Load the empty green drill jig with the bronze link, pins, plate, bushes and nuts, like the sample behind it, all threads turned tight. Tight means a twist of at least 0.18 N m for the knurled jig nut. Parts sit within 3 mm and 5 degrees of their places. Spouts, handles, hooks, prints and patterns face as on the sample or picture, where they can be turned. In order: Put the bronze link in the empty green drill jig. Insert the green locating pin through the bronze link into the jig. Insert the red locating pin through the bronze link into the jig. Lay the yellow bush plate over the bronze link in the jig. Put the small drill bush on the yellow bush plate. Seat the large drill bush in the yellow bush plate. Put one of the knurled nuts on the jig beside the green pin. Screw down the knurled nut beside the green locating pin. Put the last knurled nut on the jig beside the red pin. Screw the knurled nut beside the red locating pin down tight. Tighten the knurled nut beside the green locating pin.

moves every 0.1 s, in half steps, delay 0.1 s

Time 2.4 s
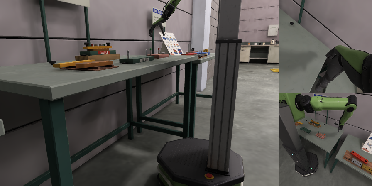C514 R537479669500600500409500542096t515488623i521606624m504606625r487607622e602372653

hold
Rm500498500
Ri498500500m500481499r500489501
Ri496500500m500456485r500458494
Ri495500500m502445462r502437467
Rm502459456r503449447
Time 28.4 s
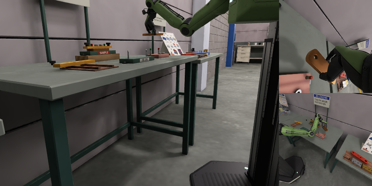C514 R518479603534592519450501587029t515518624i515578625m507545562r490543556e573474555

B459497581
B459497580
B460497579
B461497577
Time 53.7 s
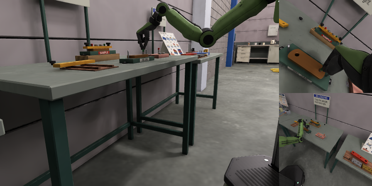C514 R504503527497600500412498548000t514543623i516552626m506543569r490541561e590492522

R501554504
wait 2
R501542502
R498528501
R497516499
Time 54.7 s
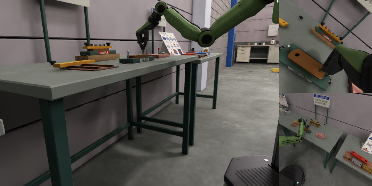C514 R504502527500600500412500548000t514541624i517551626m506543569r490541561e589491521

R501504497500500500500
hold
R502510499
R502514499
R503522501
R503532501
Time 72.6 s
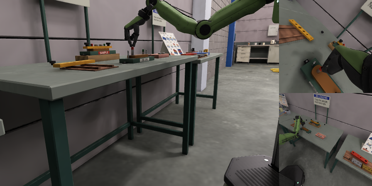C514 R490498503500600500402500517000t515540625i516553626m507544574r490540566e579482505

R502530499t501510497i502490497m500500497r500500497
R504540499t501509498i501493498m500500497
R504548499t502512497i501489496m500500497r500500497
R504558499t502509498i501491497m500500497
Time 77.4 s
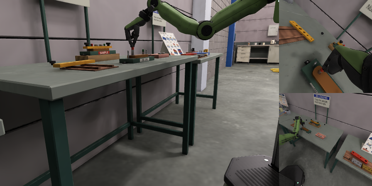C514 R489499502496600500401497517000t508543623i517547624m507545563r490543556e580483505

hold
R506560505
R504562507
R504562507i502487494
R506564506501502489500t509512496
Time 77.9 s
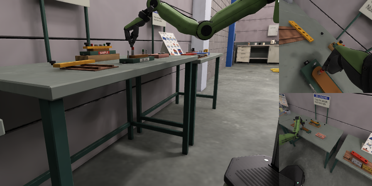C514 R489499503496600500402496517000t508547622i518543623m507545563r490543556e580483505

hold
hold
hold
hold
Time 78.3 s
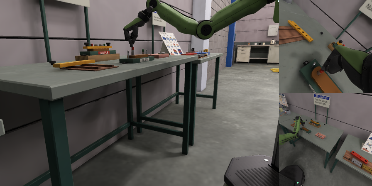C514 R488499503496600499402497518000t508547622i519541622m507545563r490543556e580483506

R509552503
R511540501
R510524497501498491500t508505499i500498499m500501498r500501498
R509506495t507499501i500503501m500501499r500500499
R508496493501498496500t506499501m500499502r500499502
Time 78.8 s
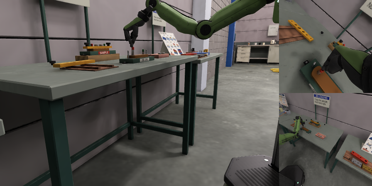C514 R489499503499600499402499517000t508548622i519543623m507545562r490544555e579482505

R506490494t506501500i500497499m500499505r500498504
R505490494t507507498i501489496m500499504
R501494497t508507498i500494497
Rt506496502i497507502m500499503r500499503
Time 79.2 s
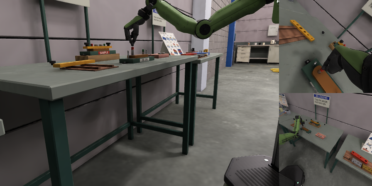C514 R490497502501600499401501516000t509547622i519543623m507544566r490542558e579482505

Rm500499505r500499504
Rt508510497i501492497m500500501r500500501
Rt509513496i502489496m500501498r500501498
Rt508510497i500492496m500500498
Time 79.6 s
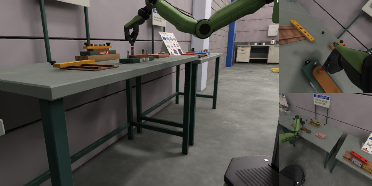C514 R490497502501600499401501516000t508548622i519544623m507544569r490541561e579481505

Rt506500500i498499499m500499501r500499502
Rt505491502i498510503m500501503r500499505
Rt503488502i496515503m500502504r500499507
Ri499513503m500500505
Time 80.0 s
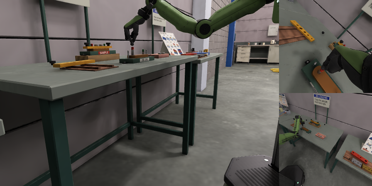C514 R490497502501600499401501516000t510548622i520543623m507544569r490541562e579481505

hold
Ri500512504
Rt503495501i500506502
Ri499501500
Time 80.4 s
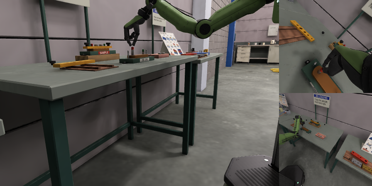C514 R490497502501600499401501516000t513538624i519556626m507544574r490541566e579481505

Rt501499500i499500500
hold
Rt501500501i499500500
hold
R502504499502498506500i499500500
R504510501502498514500t501501500i499500500
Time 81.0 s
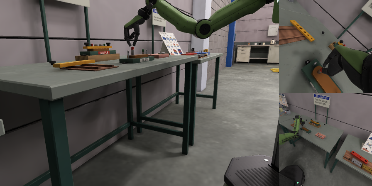C514 R490497502500600500401500516000t514537624i517557626m507544574r490541566e579481505

R505516503502498514500
R502516506500500508500
R500518506
R499524504i500499499
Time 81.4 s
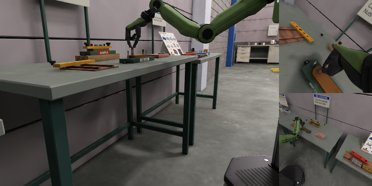C514 R490499503491600501402491515000t515537624i516558626m507544574r490541566e583487506

R501530502i500498499
R501530502t501502500i500496499
R500514500500500500500t501503500i500495499
Ri500495499
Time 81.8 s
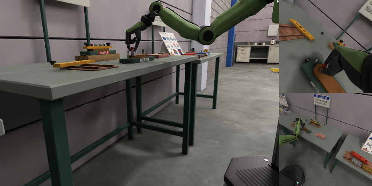C514 R490504503492600501402492516002t514535625i516559626m507544574r490541566e584489506

Rt502505499i501494499
Ri501493498
Rt502505498
Rt502506498i501493498
Ri501493498
Rt501507498i501492498
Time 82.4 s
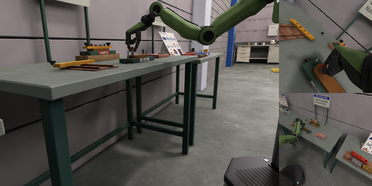C514 R490504503492600501402492516001t515535625i516558626m507544574r490541566e584489506

R499500498t502514496i503486495m500500499r500500498
R499500496t503522492i504478491m500500497r500500497
Rt503525490i504475489
Rm500500497r500500497
R499496496m500500497r500500497
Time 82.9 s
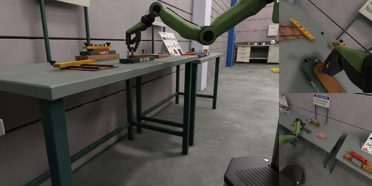C514 R490504503492600501402492516000t512538624i518557626m507544571r490541564e584489506

R500492494i502477489m500500497
R503488495t506509496i501483491m500500497r500500497
R504486499m500500497
Rt506493505i498506502m500499507r500499506
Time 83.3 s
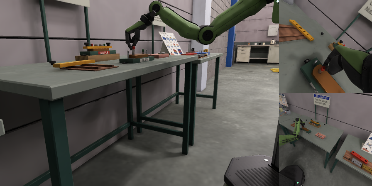C514 R490502503492600501402492515000t509550619i519549623m507544567r490541560e583488506

hold
Rt506492504i498502501m500500506r500500505
Rt507503499i501489496m500501499r500501499
R501500497t508512495i503481492m500500497r500500497
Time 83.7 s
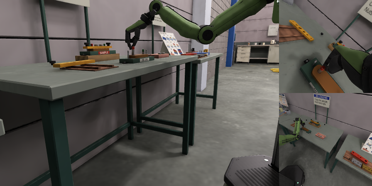C514 R490502503492600501402492516000t508547622i517553625m507543573r490540565e583488506

Rt509515493i504479490m500500497r500500497
Rm500500497r500500497
Rm500500497r500500497
Rm500500497r500500497
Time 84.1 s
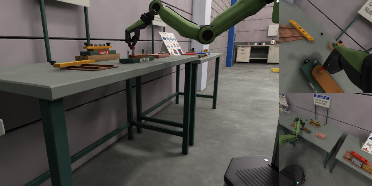C514 R489502503492600501402492516000t508550620i517549624m507544570r490540561e583488506

R500498500t509512495m500500497r500501497
R497498503m500500497r500501497
Rm500500497r500501497
Rm500500497r500501498
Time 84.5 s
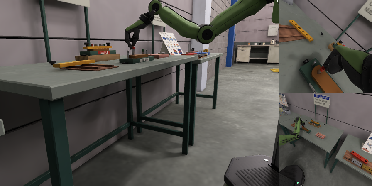C514 R489502504492600501402492516000t508550620i518548624m507544567r490541558e583487506

R502498499m500500497
Rm500500497r500501499
Rt508512494i503484492m500501498r500501499
Ri504484492
Ri504485493
Rt507510494i504486493m500500499
R502494499t506502499i503494498m500501497r500501498
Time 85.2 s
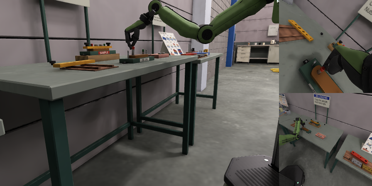C514 R489502504492600501402492516000t508550620i517548624m507545563r490543556e583487506

R500486500500500500500t506493502i502503502
R498478501i502504502m500499501r500500501
R498476501t504495501m500498504r500499504
R499484503m500498505r500498504
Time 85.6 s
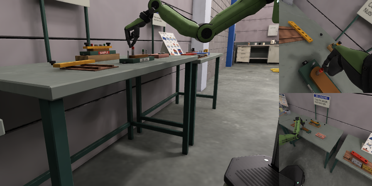C514 R488498504492600501402492516000t511544621i519551625m507545563r490543556e581485506

Rm500499504r500499503
Rt502504499i501495498m500500504r500499503
Rt502512495i502487494m500500502r500500501
Rt503518493i503481491m500500499r500500499
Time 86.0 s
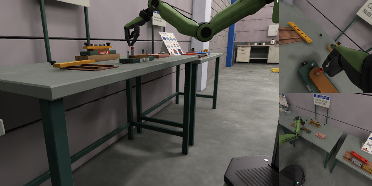C514 R488498504492600501402492516000t512543621i520551625m507544567r490542560e581485506

R501498497499500498500t502512495i499485493m500500499r500500499
R504494492498500492500t503494501i500503500m500500503r500499503
R507492489499500490500t504479503i500522504m500500506r500498506
R507492489499498490500t503476503i500526505m500500507r500499507
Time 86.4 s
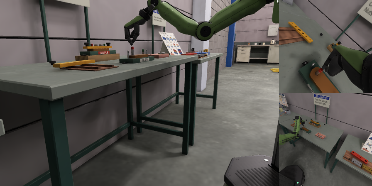C514 R489497503495600500401495516000t508546619i518546622m507544568r490541561e580484506

R506494492500498492500t503479503
R503496495499500496500t502491501
Rt502497501i499501499
R500500500t502500501
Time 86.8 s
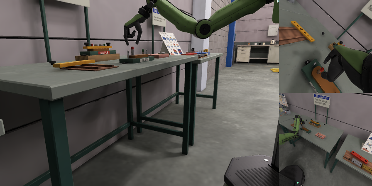C514 R490496502500600500401500515018t512524622i518570627m507544574r490540566e579481505

Ri498499499
Rt501501501
hold
hold
Rt501501501i499499500
Ri499499499
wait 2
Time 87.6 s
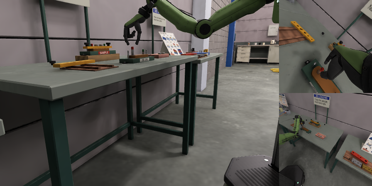C514 R490496502500600500401500516016t515525625i515568625m507544574r490540566e579481505

R500502500
R500510500
R498520501
R499532503
R499538503
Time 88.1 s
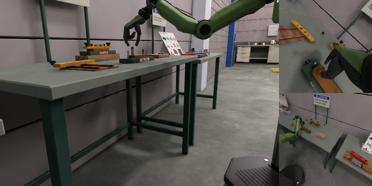C514 R490498502500600500401500516016t515525625i515568625m507544574r490540566e579482505

R499534503
R500524500500500500500
R502514499
hold
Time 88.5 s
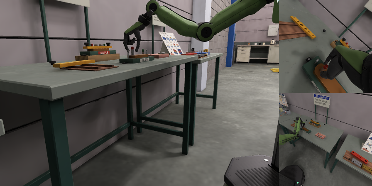C514 R490505502500600500401500516016t515525625i515568625m507544574r490540566e581485505

R500500500
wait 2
Rt500506500i500496500
hold
Rt500506500i500496500
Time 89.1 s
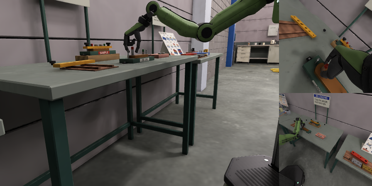C514 R490506502500600500401500516011t515529625i515566625m507544574r490540566e581485505

Rt500505500i500496500
Rt500505500i500496500
Rt500505500i500496500
Rt500506499i500496500
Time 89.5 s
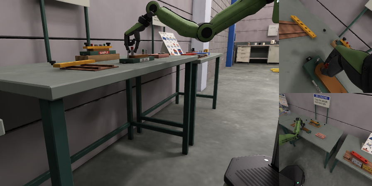C514 R490506502500600500401500516004t515534625i515562625m507544574r490540566e581485505

Rt500501499i500499500
Rt501506498i501494498m500500499r500500499
Rt502511496i502489496m500500497r500500497
Rt502515495i503486495
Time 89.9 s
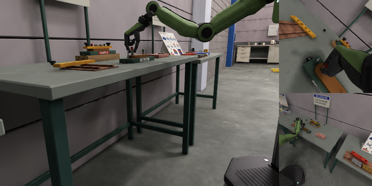C514 R490506502500600500401500516002t515535624i516560625m507544574r490540566e581485505

Rm500500497r500500497
R498498501m500500497r500500497
R496498501m500500497
R495496504500502500500i501488496m500500497r500500497
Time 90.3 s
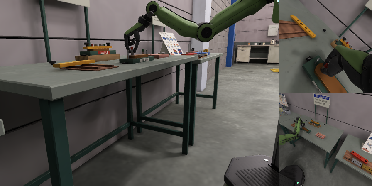C514 R490506503500600500401500516001t515536624i517559625m507544570r490541562e581485505

R495496504
Rm500500497r500501497
R498496501
R500498500
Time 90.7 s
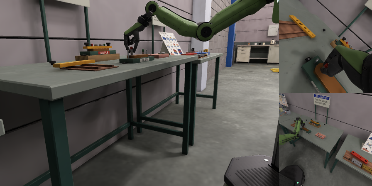C514 R489505503500600500401500516001t515536624i516559625m507544566r490541558e581484505

R502502499m500500497r500501498
R504508499
R502508499t502512496i501490496m500501498
R502508499t501507498i500494498r500501499
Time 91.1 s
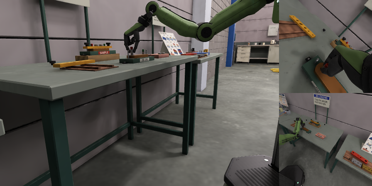C514 R489506503500600500401500517001t515536624i516560625m507544563r490542556e581485505

Rt501508498i500492498
R500506500t501510497i501490497
Rt502511496i502489496
Rt502513496i502488496
Ri502487496
hold
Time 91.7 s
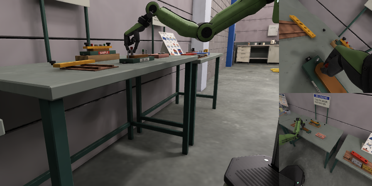C514 R489506503500600500401500516001t515536624i516560625m507545563r490543556e581485505

hold
Ri502487495
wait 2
R502504499
R504504501
R504504501
R504504501
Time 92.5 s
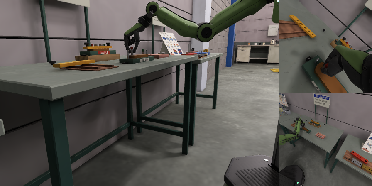C514 R490506503500600500401500516001t515536624i516560625m507545563r490543556e581485505

hold
R504504499
hold
R500504500
R498506501
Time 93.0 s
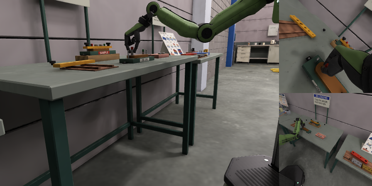C514 R490506503500600500401500517001t515537624i516560625m507545563r490543556e582486505

R498508501
R498510501
hold
hold
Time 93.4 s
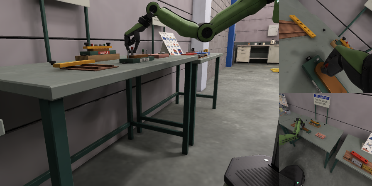C514 R490506503500600500401500517001t516536624i516559625m507545563r490543556e582486505

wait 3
R500504500
R500498500
R502496499
R504494499t501511496i502490497
Rt500507498i501494498
